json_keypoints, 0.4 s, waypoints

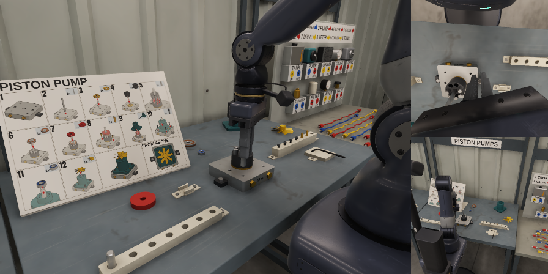R 337 79 114, 0 1 -100, -34 94 1, 10. Base. Camera -19 519 352, 70 -62 -34, -66 -75 1
{"arm": {"points": [337.5, 77.7, 233.9, 342.5, 64.4, 113.7, 332.2, 92.8, 114.0]}, "base": [0.0, 0.0, 0.000]}

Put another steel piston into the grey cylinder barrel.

{"arm": {"points": [381.2, 13.8, 235.3, 384.8, 3.9, 115.3, 377.9, 22.9, 115.3]}}
